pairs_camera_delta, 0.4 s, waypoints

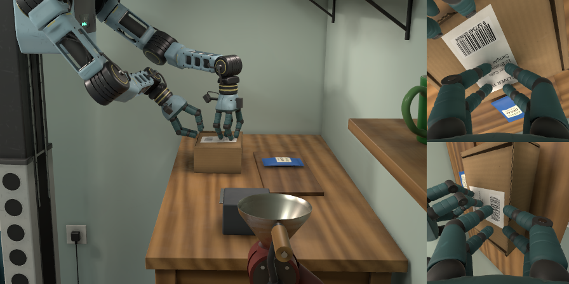R -54 -39 1826, 70 70 12, -71 67 22, 13, tips 18 -14 131, 19 15 131, -19 15 131, -19 -15 131. L 49 -24 1824, 1 97 25, 53 -22 82, 18, tips 19 17 131, 19 -17 131, -19 -16 131, -19 16 131. Base. Camera 524, 0 -97 -25

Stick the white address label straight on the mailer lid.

R: position x=-2 y=-4 z=-6 rotation rx=-0.1 ry=+0.0 rz=+0.1 grip=+14 thumb thumb_x=+0 thumb_y=-12 thumb_z=+0 index index_x=+0 index_y=+10 index_z=+0 middle middle_x=+0 middle_y=+10 middle_z=+0 ring ring_x=+0 ring_y=-11 ring_z=+0 | L: position x=+0 y=+5 z=+2 rotation rx=+0.1 ry=-0.2 rz=+0.6 grip=+1 thumb thumb_x=+0 thumb_y=+0 thumb_z=+0 index index_x=+0 index_y=+0 index_z=+0 middle middle_x=+0 middle_y=-5 middle_z=+1 ring ring_x=+0 ring_y=+9 ring_z=+3 | base forward=+0 left=+0 turn_left=+0.0
